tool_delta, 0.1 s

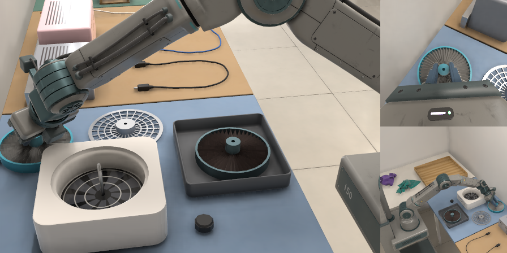R -306 557 769, -46 76 46, 71 0 70, 27. Camera 1392, 0 57 82, 100 0 0

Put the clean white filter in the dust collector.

R504500495500500500490
